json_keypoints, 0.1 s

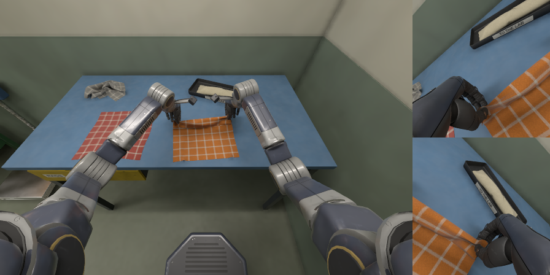R 652 -110 924, -9 -1 -100, 99 10 -9, 0, tips 16 44 122, 20 58 125, 4 55 123, -12 52 122, -27 54 109. L 629 137 922, -9 0 -100, -100 -3 9, 0, tips 16 -43 122, 20 -57 125, 4 -57 125, -12 -53 122, -27 -55 109. Base. Head 0 52. Camera 109 0 1463, 61 0 -79, 0 -100 0
{"right": {"points": [662.8, -108.6, 1043.1, 642.1, -111.0, 924.5, 661.9, -108.9, 922.7], "thumb": [16.4, 44.2, 121.6], "index": [20.4, 57.6, 125.1], "middle": [3.9, 54.8, 123.5], "ring": [-12.5, 51.9, 121.8], "little": [-27.4, 54.0, 109.2]}, "left": {"points": [640.1, 137.2, 1041.3, 618.8, 136.4, 922.8, 638.8, 137.0, 920.9], "thumb": [16.2, -42.7, 122.1], "index": [20.4, -57.2, 125.0], "middle": [4.5, -56.9, 124.7], "ring": [-12.4, -53.0, 121.7], "little": [-27.2, -54.8, 109.5]}, "base": [0.0, 0.0, 0.000], "head": [0.000, 0.908]}

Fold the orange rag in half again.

{"right": {"points": [678.7, -107.4, 1031.7, 661.3, -109.2, 912.6, 681.2, -107.2, 911.3], "thumb": [17.0, 52.5, 117.9], "index": [20.0, 48.7, 121.9], "middle": [4.1, 54.1, 123.2], "ring": [-12.5, 51.8, 121.8], "little": [-27.5, 53.9, 109.2]}, "left": {"points": [657.1, 139.2, 1031.2, 639.3, 138.3, 912.1, 659.2, 138.9, 910.8], "thumb": [16.4, -52.5, 118.1], "index": [20.4, -49.6, 122.4], "middle": [4.3, -54.3, 123.3], "ring": [-12.4, -52.9, 121.7], "little": [-27.1, -54.7, 109.5]}, "base": [-0.1, 0.0, 0.000]}
